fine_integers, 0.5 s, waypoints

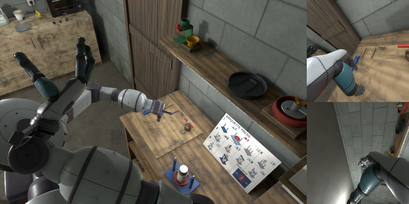R 230 -13 1047, 1 80 60, 100 2 -5, 119, tips 21 -14 152, 30 130 154, 6 130 155. L 735 337 124, -7 5 -100, -59 -80 0, 39, tips 22 -18 153, 21 -99 155, 9 -55 93. Base. Camera 248 -516 1331, 31 61 -73, 89 -46 -1
23032,-1332,104726,-7479,-6898,-14062,11900,2130,-1360,15190,2993,12958,15361,575,13025,15451,73536,33677,12406,-29604,9756,1196,3872,2166,-1759,15335,2143,-9873,15451,876,-5469,9317,0,0,0

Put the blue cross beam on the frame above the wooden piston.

23049,-1343,104741,-7477,-6895,-14062,11900,2124,-1353,15192,2996,12954,15362,572,13022,15453,75637,44652,9131,-31373,1139,-1576,3858,2167,-1769,15336,2080,-9944,15442,879,-5473,9242,6,11,-1
